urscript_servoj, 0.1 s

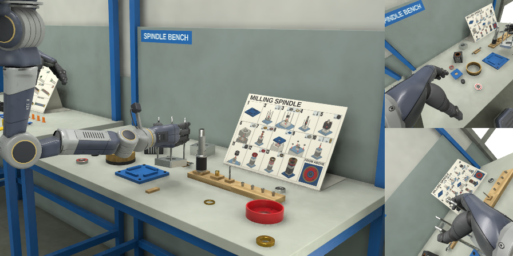R joints 62 1 -52 80 124 -16 -35, 592 -222 1051, 77 64 -1, 64 -77 0, 82, tips 14 0 125, 20 104 124, 3 90 125, -13 95 121, -28 103 103. L joints 72 49 -45 93 72 -95 -10, 462 347 1154, -8 -32 -94, -97 25 0, 96, tips 15 12 123, 21 -106 124, 4 -106 125, -13 -107 122, -28 -104 102. Torso joints 749. Base. Camera -430 -1319 1382, 70 68 -22, 70 -71 1
servoj([1.0839, 0.0182, -0.9074, 1.3988, 2.1576, -0.2766, -0.6044]) # right
rq_move(37) # right
set_thumb([0.014, 0.000, 0.125]) # right
set_index([0.020, 0.104, 0.124]) # right
set_middle([0.003, 0.090, 0.125]) # right
set_ring([-0.013, 0.095, 0.121]) # right
set_little([-0.028, 0.103, 0.103]) # right
servoj([1.2561, 0.8520, -0.7879, 1.6244, 1.2507, -1.6530, -0.1718]) # left
rq_move(0) # left
set_thumb([0.015, 0.012, 0.123]) # left
set_index([0.021, -0.106, 0.124]) # left
set_middle([0.004, -0.106, 0.125]) # left
set_ring([-0.013, -0.107, 0.122]) # left
set_little([-0.028, -0.104, 0.102]) # left
set_torso([0.749])
set_base([0.000, 0.000, 0.0000])

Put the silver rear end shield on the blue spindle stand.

servoj([1.0843, 0.0226, -0.9078, 1.3964, 2.1531, -0.2745, -0.5961]) # right
rq_move(76) # right
set_thumb([0.014, 0.036, 0.124]) # right
set_index([0.020, 0.084, 0.128]) # right
set_middle([0.004, 0.074, 0.124]) # right
set_ring([-0.012, 0.085, 0.122]) # right
set_little([-0.028, 0.104, 0.103]) # right
servoj([1.2536, 0.8514, -0.7892, 1.6301, 1.2486, -1.6523, -0.1652]) # left
set_base([0.000, 0.049, 0.0019])
